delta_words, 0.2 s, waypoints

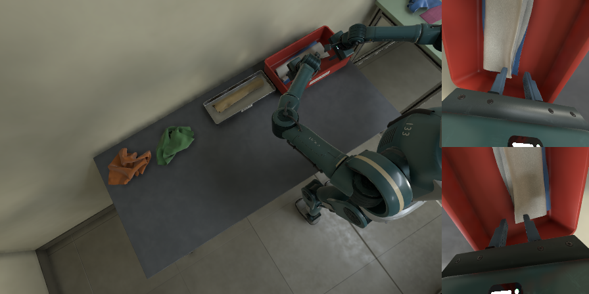R 418 1079 784, -18 94 28, -48 -33 81, 34. L 232 1081 666, -17 94 29, 48 33 -81, 34. Base. Camera 1133, -8 95 30, 100 9 0

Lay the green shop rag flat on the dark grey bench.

R right 4 up 14 near 6 tipnear 1 tipright 1 open 2 L right 4 up 15 near 5 tipnear 1 tipright 1 open 2 B500500500
